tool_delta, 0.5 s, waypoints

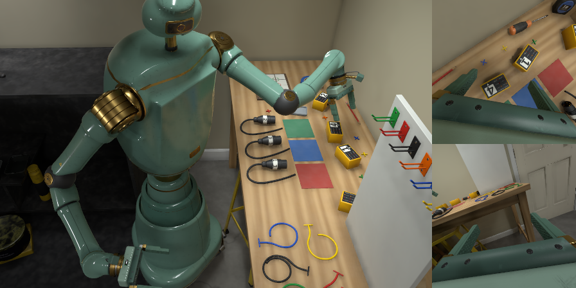R -161 1026 573, 99 7 -8, -8 11 -99, 110. L 520 865 1169, 32 88 -34, -73 -1 -69, 110. Base. Camera 1817, 0 66 75, 100 -1 0

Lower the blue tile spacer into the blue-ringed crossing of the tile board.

R465503503500500500500 L500500500500500500500 B500500500
